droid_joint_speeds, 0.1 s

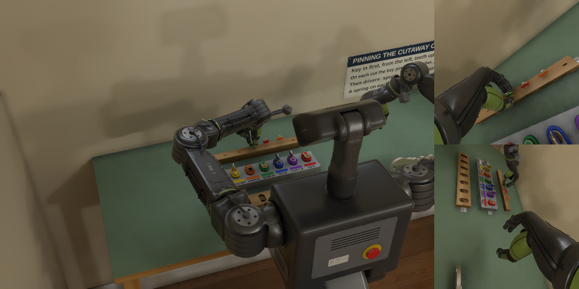R joints 79 76 -62 100 109 -76 -31, 446 -345 957, -1 -1 -100, 58 81 -1, 50, tips 15 14 124, 24 79 125, 6 79 125, -10 40 66, -21 39 60. L joints 95 13 -102 78 63 -67 74, 600 -3 857, -2 -1 -100, -100 1 2, 16, tips 15 -31 124, 24 -62 126, 6 -63 125, -10 -40 66, -21 -39 60. Torso joints 316. Base. Camera -745 488 1998, 75 -20 -63, -29 -96 -4

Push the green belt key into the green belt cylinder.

[0.00, 0.00, 0.00, 0.00, 0.00, 0.00, 0.00, 0.48, 0.000, 0.000, 0.000, 0.000, 0.000, 0.000, 0.000, 0.000, 0.000, 0.000, 0.000, 0.000, 0.000, 0.000, 0.000, 0.00, 0.00, 0.00, 0.00, 0.00, 0.00, 0.00, 0.93, 0.000, -0.009, 0.000, 0.001, 0.011, 0.001, 0.000, 0.000, 0.000, 0.000, 0.000, 0.000, 0.000, 0.000, 0.000, 0.000, 0.000, 0.000, 0.00]
